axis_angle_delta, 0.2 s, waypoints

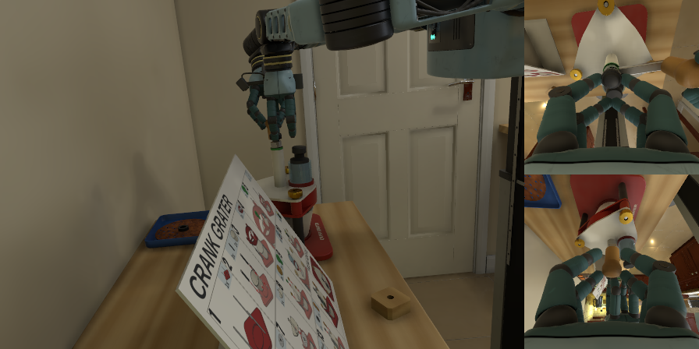R 470 -165 272, -4 53 -85, -100 -6 0, 23, tips 18 -20 131, 19 20 131, -19 20 131, -19 -21 131. L 445 -57 256, 0 0 -100, -11 -99 0, 21, tips 18 18 131, 19 -19 131, -19 -6 127, -19 6 127. Base. Camera 480 814 414, 2 -96 -27, -99 0 -10

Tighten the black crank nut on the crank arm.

right position: 0.0 0.0 0.0; gripper: 2.3; thumb: 0.0 0.0 0.0; index: 0.0 0.0 0.0; middle: 0.0 0.0 0.0; ring: 0.0 0.1 0.0
left position: 0.6 1.2 0.0; rotation: 0.00 0.00 -1.00 41.0; gripper: 0.6; thumb: 0.0 -1.3 -0.5; index: 0.0 2.0 -0.9; middle: 0.0 0.7 -0.4; ring: 0.0 -0.7 -0.4
base: 0.0 0.0 0.0
